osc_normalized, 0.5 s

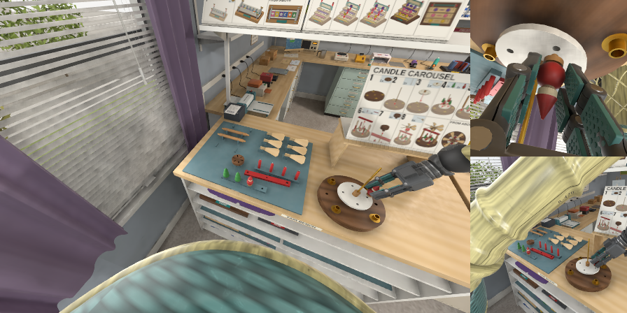R 644 -333 116, -25 59 -77, -92 -38 0, 28. Camera 125 29 659, 64 26 -72, 38 -93 0

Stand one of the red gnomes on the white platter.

[0.000, -0.004, -0.027, 0.000, 0.000, 0.000, 0.74]
